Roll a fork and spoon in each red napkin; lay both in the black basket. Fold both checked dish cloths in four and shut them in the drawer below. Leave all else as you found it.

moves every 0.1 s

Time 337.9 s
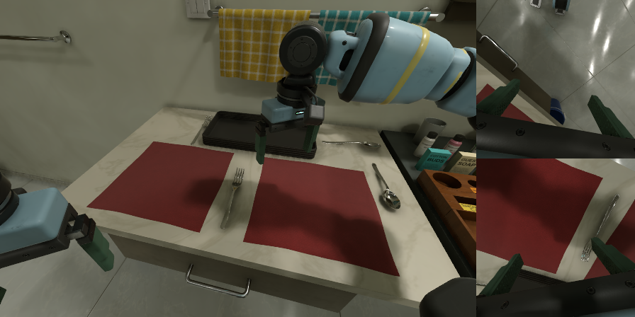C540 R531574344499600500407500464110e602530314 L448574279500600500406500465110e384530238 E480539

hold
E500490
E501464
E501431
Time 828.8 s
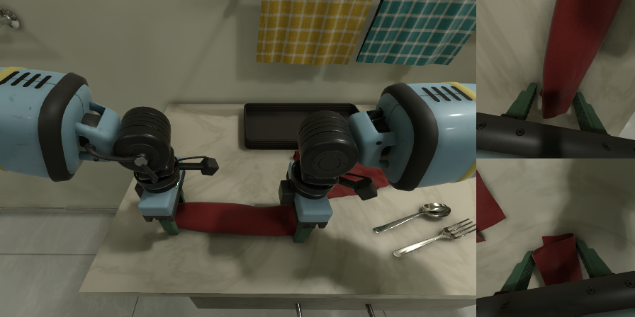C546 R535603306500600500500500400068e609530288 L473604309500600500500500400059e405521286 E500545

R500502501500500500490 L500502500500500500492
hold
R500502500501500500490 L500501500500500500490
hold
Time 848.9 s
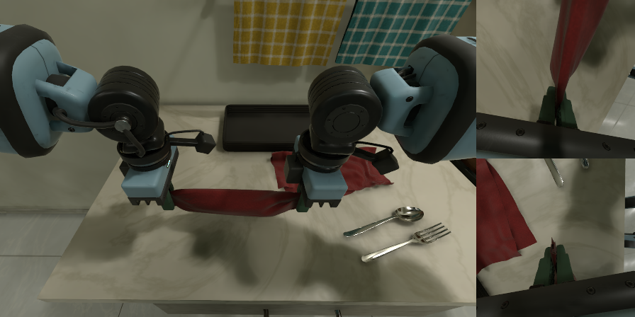C546 R536589307500600500500500400006e610524286 L473590308499600500500500400004e403515283 E500545

B500499500
B500498500
B500498500
B500498500
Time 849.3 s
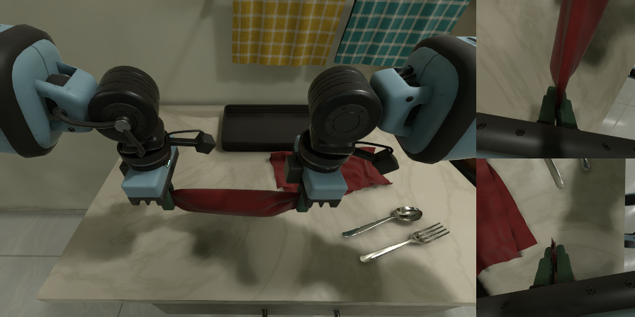C546 R536589307500600500500500400006e610524286 L473589308499600500500500400004e402515283 E500545

B500497500
B501497500
B501497500
B500497500
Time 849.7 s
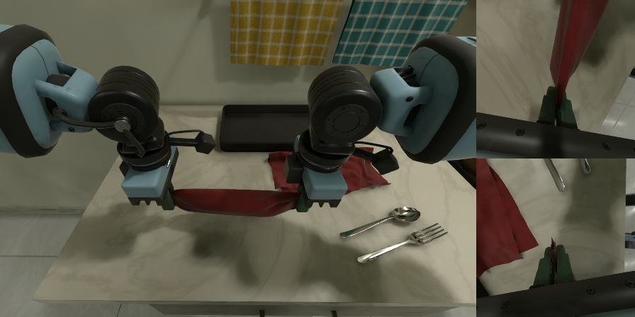C546 R536589306500600500500500400006e610524286 L473590308499600500500500400004e402515282 E500545

B500496500
B501496500
B501496500
B501495500
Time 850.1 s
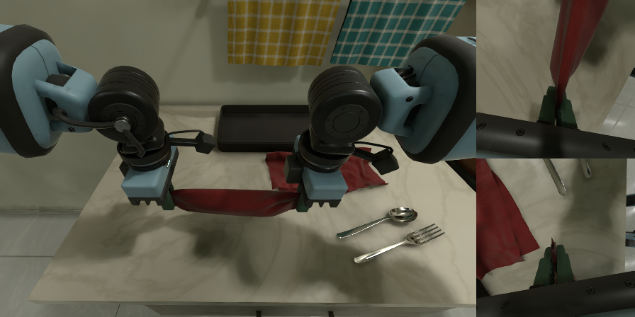C546 R536589306500600500500500400006e610524286 L473590308499600500500500400004e402515282 E500545

B500495500
B500495500
B501495500
B501495500
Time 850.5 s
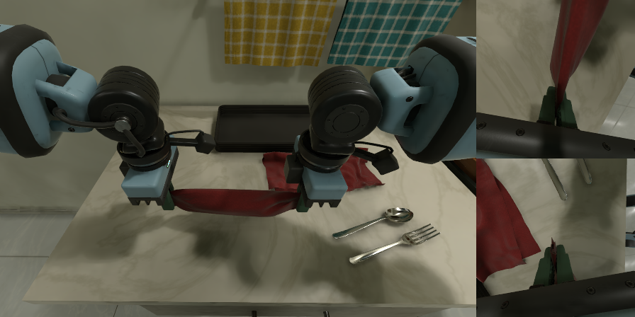C546 R536589307500600500500500400006e610524286 L473589308499600500500500400004e402515283 E500545

B501495500
B501495500
B501495500
B500494499
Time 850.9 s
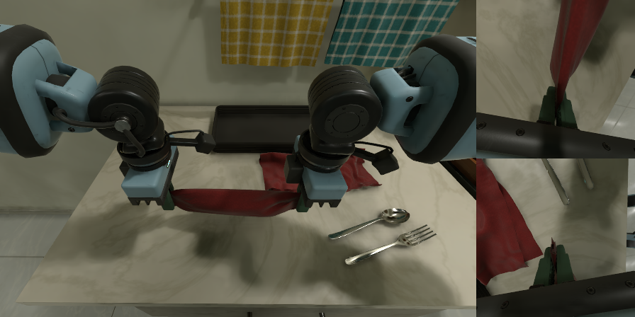C546 R536589306500600500500500400006e610524286 L473590308499600500500500400004e402515283 E500545

B500494499
B501495500
B501495501
B501495500
